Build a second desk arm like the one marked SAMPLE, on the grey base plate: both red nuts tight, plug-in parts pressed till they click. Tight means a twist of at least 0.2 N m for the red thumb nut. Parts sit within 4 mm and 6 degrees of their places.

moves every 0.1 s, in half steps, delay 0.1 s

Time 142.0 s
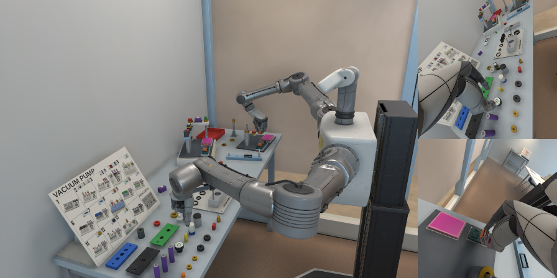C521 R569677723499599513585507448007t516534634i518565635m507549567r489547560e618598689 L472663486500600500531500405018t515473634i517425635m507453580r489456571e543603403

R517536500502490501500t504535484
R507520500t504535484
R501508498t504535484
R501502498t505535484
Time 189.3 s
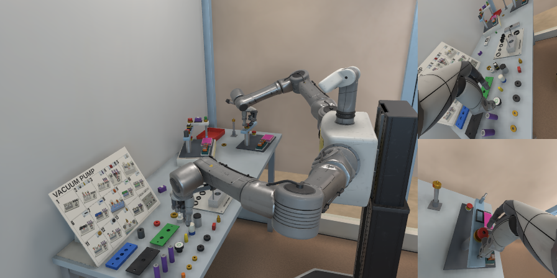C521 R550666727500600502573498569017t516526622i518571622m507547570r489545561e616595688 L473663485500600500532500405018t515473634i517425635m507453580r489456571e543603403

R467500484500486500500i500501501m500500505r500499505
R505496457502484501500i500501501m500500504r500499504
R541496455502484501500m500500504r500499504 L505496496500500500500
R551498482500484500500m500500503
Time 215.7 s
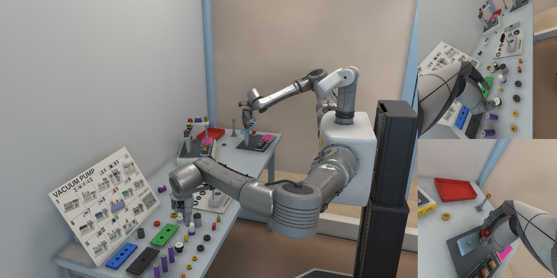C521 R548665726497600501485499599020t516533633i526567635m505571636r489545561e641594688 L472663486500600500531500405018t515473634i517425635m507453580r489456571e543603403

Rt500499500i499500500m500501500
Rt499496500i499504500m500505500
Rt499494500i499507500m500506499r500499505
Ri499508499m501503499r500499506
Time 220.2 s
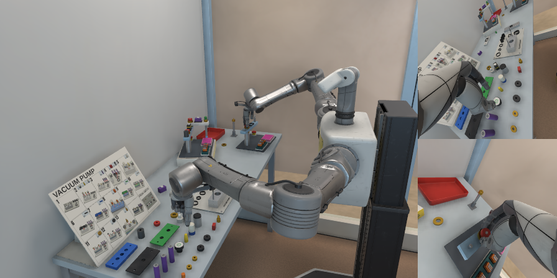C521 R548665726497600501505499600021t516532634i527567635m508572636r489546560e636594688 L472663486500600500531500405018t515473634i517425635m507453580r489456571e543603403

Rt499493500i499509500m499502499r500498507
Rt499497500i499505500r500499506
R501498498500482500500i499501500r500500506
R501498498501448498500
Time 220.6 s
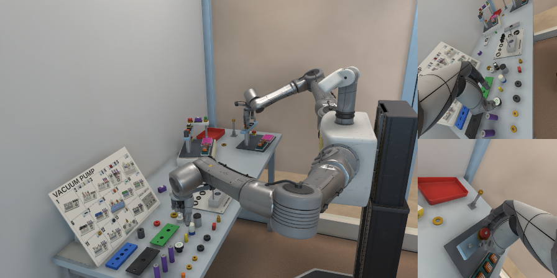C521 R548665726497600501505499600034t514526634i526576635m507576635r489543566e636594688 L472663486500600500531500405018t515473634i517425635m507453580r489456571e543603403

R502498497501424498500
R504496498502418501500r500500501
R504496498502436501500
R503496499502462501500
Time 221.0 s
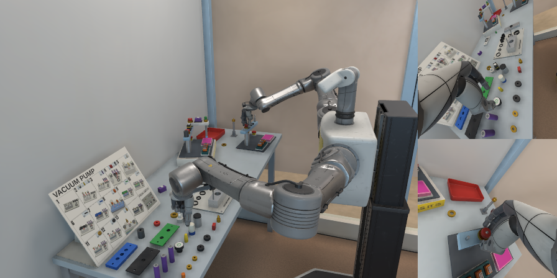C521 R548665726498600501460499592033t515526634i526575635m507575635r489544571e646594687 L473663486500600500531500405018t515473634i517425635m507453580r489456571e543603403

hold
R500498500499496502500
R501498498
hold
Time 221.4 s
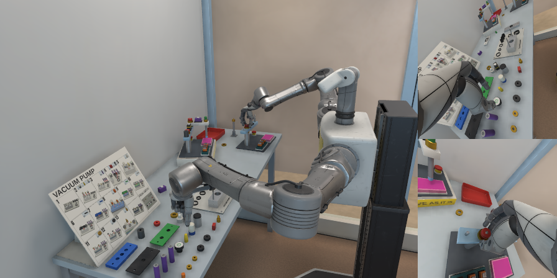C521 R548665726498600501445498584033t515526634i526575635m507575635r489543571e649594686 L472663486500600500531500405018t515473634i517425635m507453580r489456571e543604403

hold
Rt500502500i500498500m500497500
Rt501504500i500497500m500496500
Ri500497500m500496500
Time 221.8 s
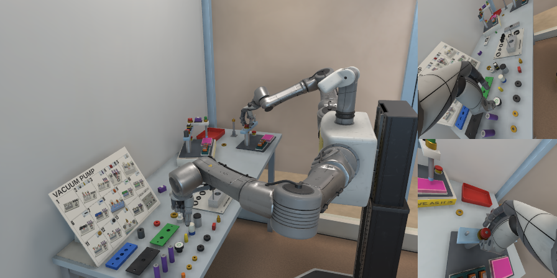C521 R548665726498600501445498584031t515527634i526574635m507574635r489543571e649594686 L472663486500600500531500405018t515473634i517425635m507453580r489456571e543603403

Rt501503500i500497500m500495500
Rt500503500i500497500m500496500
Ri500497500m500495500
Rt500503501i500497501m500501500
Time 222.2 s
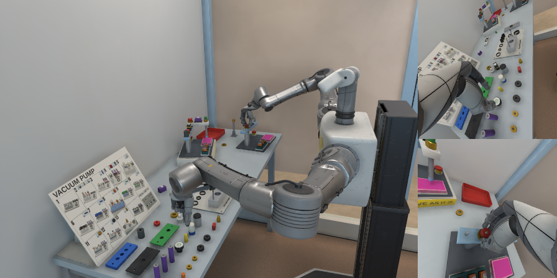C521 R548665726498600501445498584023t515531634i526571635m507569636r489543571e649594686 L472663486500600500531500405018t515473634i517425635m507453580r489456571e543603403

Rt500503501i500501501
Rt501504500
Rt501507498i499495499m500494499
Rt502520493i498487496m500487495r500500498
Rt503530487i498482494m499482492r500500497
R501498498500516500500t503531487r500500497
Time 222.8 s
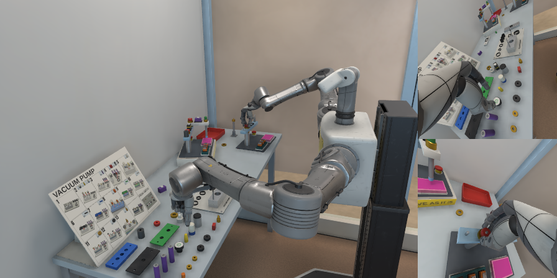C521 R548665726498600501445498584019t516534634i525569636m507569636r489544571e649594686 L472663486500600500531500405018t515473634i517425635m507453580r489456571e543603403

R501498498499548502500t503532486i497483494m499482492r500500497
R498498499499572502500t504535484i496481493m500480491r500500497
R498498499497580501500t504535484r500500497
R498498499498566499500t504536483r500501497e435498509
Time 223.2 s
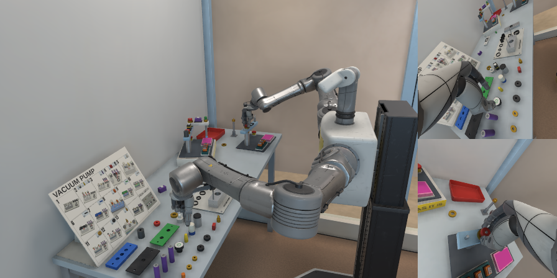C521 R548665726497600501471498596018t516534634i526568635m507569636r489544566e644594687 L473663486500600500531500405018t515473634i517425635m507453580r489456571e543604403

R499498497498542499500t504537483i497483494m497479490r500501497
R504498498500520500500t504536483i497485494m497478489r500501497
R506498499500508500500t504535484r500501497
Rt504535484i497486495m498477489
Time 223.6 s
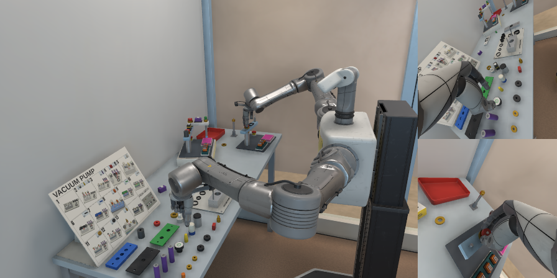C521 R547665726497600501503499600016t516536634i526565635m507570636r489545563e636594688 L472663486500600500531500405018t515473634i517425635m507453580r489456571e543603403

Rt504535484r500501499
Rt504535484r500501499
Rt502518494i498493498m501488495
Rt500499500i499499500m503501500r500499500
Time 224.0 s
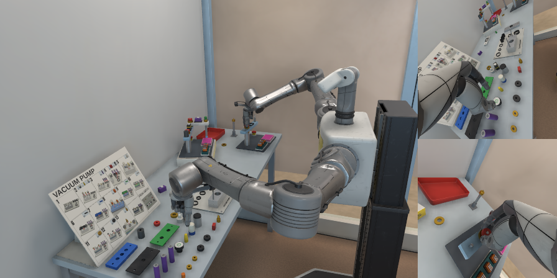C521 R547665726497600501503499600015t516536634i527566635m503569636r489546560e636594688 L472663486500600500531500405018t515473634i517425635m507453580r489456571e543603403

Ri499500499m503502500r500499501
Rt500499500m502502500
Ri500500499m501502500
Rt500499500
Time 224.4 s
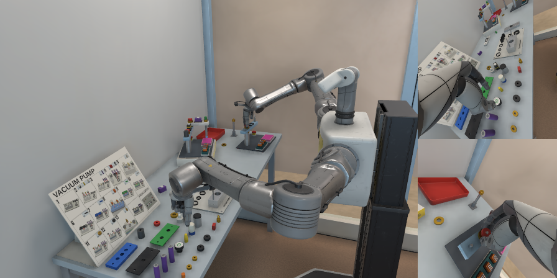C521 R548665726497600501504499600020t516533634i526568635m506571636r489545561e636594688 L472663486500600500531500405018t515473634i517425635m507453580r489456571e543603403

Rt499496500i500504500m500505500
Rt499491499i500509500m500507499r500499505
Rt499492500i499510500m500504499r500499506
Rt499496500i499505500m500500499r500499506
Ri499500500r500499505
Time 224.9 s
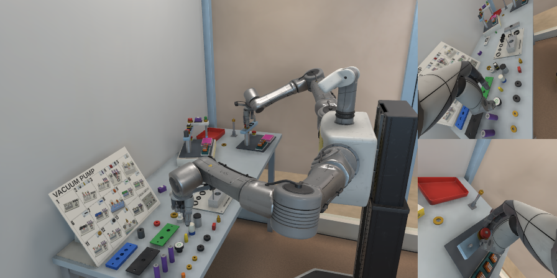C521 R548665726497600501504499600032t515527634i527574635m506577636r489544564e636594688 L472663486500600500531500405018t515473634i517425635m507453580r489456571e543603403

Rr500499504
R503492499r500500503
R503482499
R501468498
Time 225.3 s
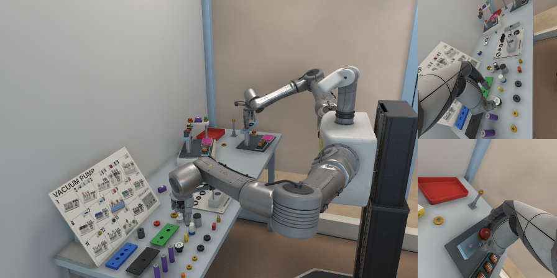C521 R548665726497600501504499600035t514525634i525576635m506576635r489543571e636594688 L472663486500600500531500405018t515473634i517425635m507453580r489456571e543603403

R501456498
R501454498
R501466498
R501480498
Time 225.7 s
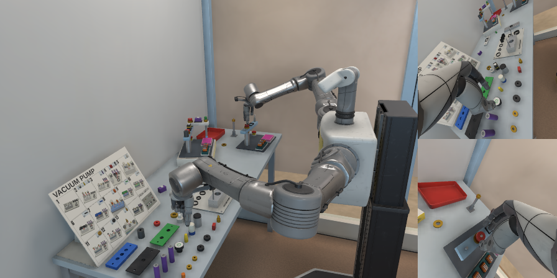C521 R548657726497600501504499600035t514525634i525576635m506576635r489544571e637593688 L472663486500600500531500405018t515473634i517425635m507453580r489456571e543603403

hold
hold
hold
Rt500499500i500502501m500499500
Rt499492502i499511503m500491496
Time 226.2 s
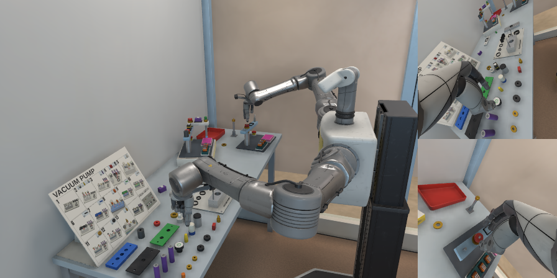C521 R548655726497600501504499600035t514525634i525576635m506576635r489544571e637592688 L472663486500600500531500405018t515473634i517425635m507453580r489456571e543603403

Rt497480502i496521502m499474475
Rt496473500i494529499m500474459
Rt496474497i493524497m501484458
Ri495514497m501497474
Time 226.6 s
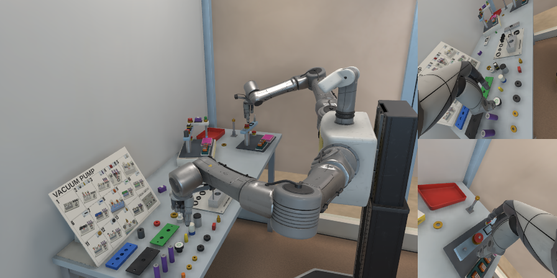C521 R548655726497600501504499600052t511507636i522598637m505551610r489544571e637592688 L472663486500600500531500405018t515473634i517425635m507453580r489456571e543603403

Ri497505498m500498489
Rm500499494
Rt500499500
R497500501t501506501i500498500
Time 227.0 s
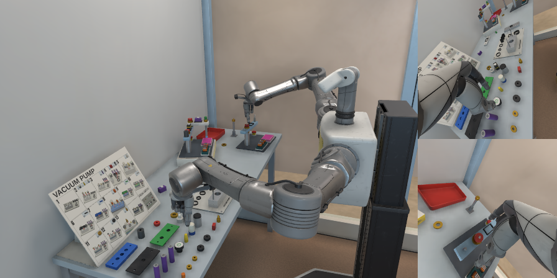C521 R548655726497600501504499600071t509490633i517608635m506547582r489544571e637592688 L472663486500600500531500405018t515473634i517425635m507453580r489456571e543603403

R485504504497496501500t502510501i500496500
R464510507494490498500t502512501i500493500
R440518512490486498500t502510500i500496499
R424532518488482499500t502510497i500497498
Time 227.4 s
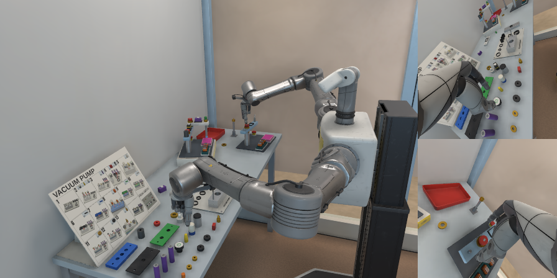C521 R544656727498600499501501600058t510500634i517601637m507547581r489544571e634593688 L472663486500600500531500405018t515473634i517425635m507453580r489456571e543603403

R417548521488480499500t502510494i499496499e413516503
R421564518490480498500t502510491i499493496e411520499
R432578514491484499500t503509491i500490493
R443586512493486500500t502509494i500490490
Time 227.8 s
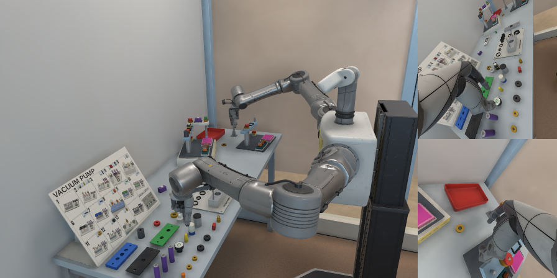C521 R526668731502599488486512598038t513515627i516592634m507547581r489544571e617596689 L472663486500600500531500405018t515473634i517425635m507453580r489456571e543603403

R452584510494488501500t501502497i501491491
R460576509496490499500t500500499i500496495
R470562508497492501500i500496498
R479544505499494502500i500497500
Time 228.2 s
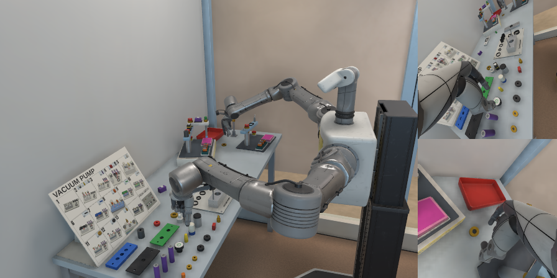C521 R516685733504598483478518596029t514519622i517582624m507547581r489544571e603605688 L472663486500600500531500405018t515473634i517425635m507453580r489456571e543603403

R489526502t500502500
R494512501500498500500t500504500
Ri501496499m500500499
R500500500t500499500i500499500
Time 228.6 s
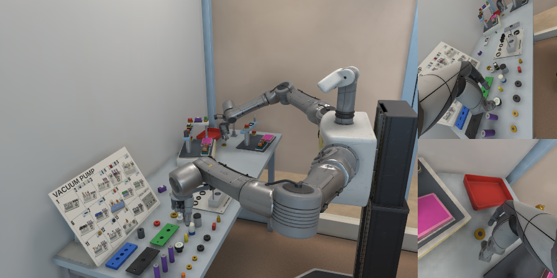C521 R513691734505598482476519595025t515521622i517579624m507547581r489544571e598609687 L472663486500600500531500405018t515473634i517425635m507453580r489456571e543603403

Rt500499500
R501498498t500501500
Ri500501500
hold
R501502498
R499512497
